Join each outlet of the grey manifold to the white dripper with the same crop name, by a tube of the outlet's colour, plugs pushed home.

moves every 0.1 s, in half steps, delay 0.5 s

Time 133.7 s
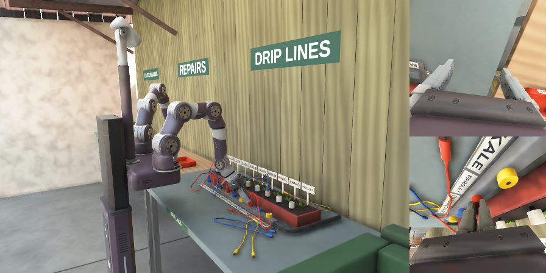C510 R552650612555581481532501595011e507535615 L442628752499600499454501589094e429511716

hold
hold
R500498500
hold
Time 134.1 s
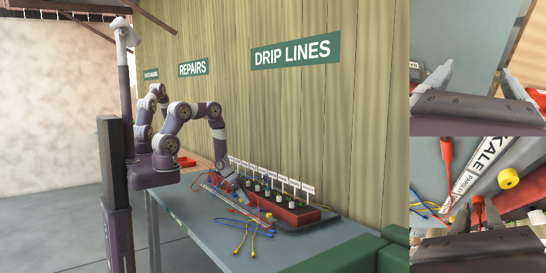C510 R551650611555581481532501595032e507535615 L442627752500600499454501589094e429511716

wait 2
R486472501510496499500
R473442503521492500500
R462420499527492502500
R457412491529492505500
R458410481527494509500
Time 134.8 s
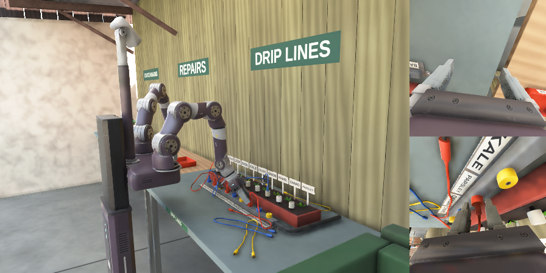C510 R552650612555581480532501595032e507535615 L442628752500600499454501589094e429511716

R460412470524498511500e414426428
R460416457514500515500
R462422446504500516500
R468434440495498518500
